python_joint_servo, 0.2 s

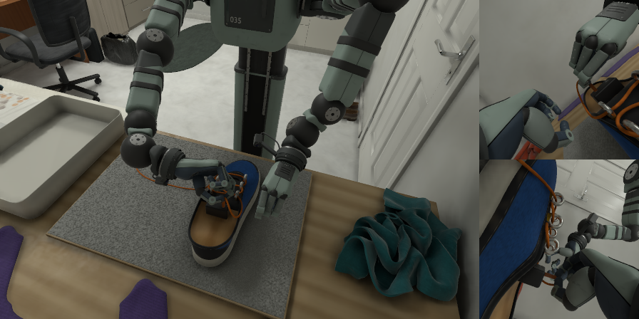R joints 74 -2 72 22 -16 -62 -154, 633 113 136, 54 73 -42, -71 66 24, 0, tips 11 35 89, 16 43 91, 6 38 52, -8 36 47. L joints 114 18 9 100 -22 49 -30, 630 181 117, 54 -17 -82, -84 0 -55, 7, tips 15 -25 91, 15 -54 92, 5 -36 62, -8 -34 55. Torso joints 742. Base. Camera 939 224 582, -68 -19 -71, -30 95 3
right.servo_j([1.285, -0.037, 1.257, 0.392, -0.278, -1.074, -2.695])
right.gripper.move(0.000)
right.move_thumb(0.011, 0.035, 0.089)
right.move_index(0.016, 0.043, 0.091)
right.move_middle(0.006, 0.038, 0.052)
right.move_ring(-0.008, 0.036, 0.047)
left.servo_j([1.993, 0.317, 0.162, 1.752, -0.377, 0.864, -0.530])
left.gripper.move(0.007)
left.move_thumb(0.015, -0.025, 0.091)
left.move_index(0.015, -0.054, 0.092)
left.move_middle(0.005, -0.036, 0.062)
left.move_ring(-0.008, -0.034, 0.055)
torso.move(0.742)
base.move(0.000, 0.000, 0.000)

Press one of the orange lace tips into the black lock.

right.servo_j([1.254, -0.082, 1.286, 0.294, -0.231, -1.126, -2.741])
right.move_thumb(0.020, 0.059, 0.069)
right.move_index(0.023, 0.019, 0.067)
left.servo_j([1.992, 0.318, 0.164, 1.746, -0.373, 0.858, -0.526])
torso.move(0.741)
